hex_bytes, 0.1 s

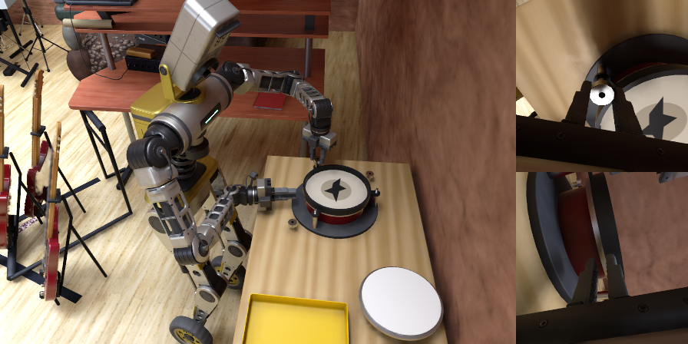R 87 993 1017, 100 0 2, 0 -100 0, 13. L 183 945 1144, 0 100 0, 77 0 -64, 29. Base. Camera 1060, -2 66 75, 100 3 0

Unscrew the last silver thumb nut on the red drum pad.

800800800800800800E19800800800800802599D67800800800
